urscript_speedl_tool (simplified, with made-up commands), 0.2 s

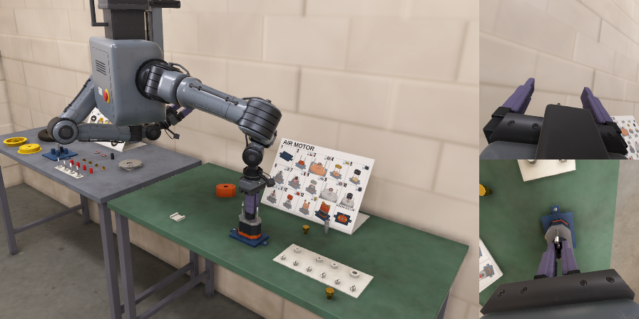R 57 668 1288, 0 100 0, -62 0 -78, 14. L -223 394 1771, 73 -51 45, 52 0 -85, 94. Base. Camera 1640, 1 35 94, 100 -2 0

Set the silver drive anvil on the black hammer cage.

right: speedl(in_tool([0.003, -0.004, -0.050, 0.00, 0.00, 0.00]), a=5)
right: rq_move(200)
left: speedl(in_tool([0.000, 0.000, 0.000, 0.00, 0.00, 0.00]), a=5)
left: rq_move(0)
set_base([0.000, 0.000, 0.00])
